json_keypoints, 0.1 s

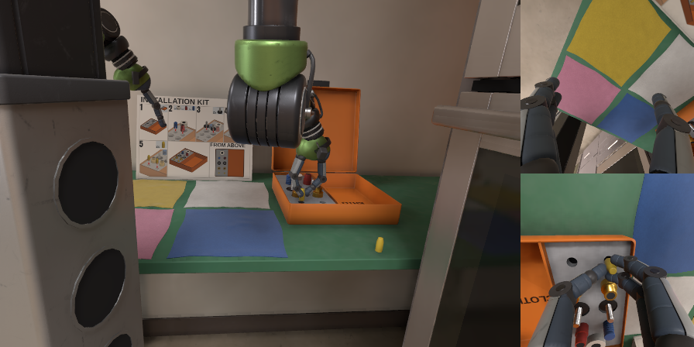R 464 -278 83, -10 11 -99, -37 92 14, 0, tips 0 -9 144, 12 13 147, -12 3 144. L 442 194 233, 0 0 -100, 70 -71 0, 126, tips 0 75 145, 12 -74 147, -12 -74 147. Base. Camera -312 -287 343, 95 16 -27, 18 -98 5
{"right": {"points": [475.5, -291.2, 201.7, 467.8, -287.4, 81.6, 460.4, -269.0, 84.3], "thumb": [0.0, -8.6, 144.0], "index": [11.5, 13.0, 147.1], "middle": [-11.5, 3.1, 144.1]}, "left": {"points": [441.4, 193.3, 352.9, 493.0, 141.9, 232.7, 390.1, 245.6, 233.0], "thumb": [0.0, 75.2, 145.4], "index": [11.5, -74.1, 146.5], "middle": [-11.5, -74.1, 146.5]}, "base": [0.0, 0.0, 0.000]}

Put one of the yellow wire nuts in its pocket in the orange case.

{"right": {"points": [475.2, -291.0, 198.1, 467.7, -287.3, 78.0, 460.3, -268.9, 80.7], "thumb": [0.0, -5.7, 142.5], "index": [11.5, 5.0, 144.2], "middle": [-11.5, 3.1, 143.6]}, "left": {"points": [441.6, 193.2, 352.8, 493.1, 141.8, 232.6, 390.2, 245.5, 232.9]}, "base": [0.1, 0.1, 0.000]}
